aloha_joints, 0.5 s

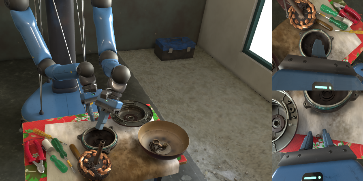R joints -34 28 89 -11 -84 -163, 621 102 23, 56 15 -82, 26 -97 0, 35. L joints -3 49 64 25 -88 138, 767 88 95, 37 -44 -82, -76 -64 0, 0. Torso joints 282. Camera 1623 -73 834, -79 28 -54, 28 96 8
[-0.051, 0.859, 1.118, 0.430, -1.535, 2.403, 0.00, -0.601, 0.496, 1.546, -0.196, -1.458, -2.842, 0.37, 0.282]

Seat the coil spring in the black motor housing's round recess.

[-0.052, 0.821, 0.986, 0.438, -1.380, 2.332, 0.00, -0.601, 0.496, 1.546, -0.196, -1.459, -2.842, 0.00, 0.282]
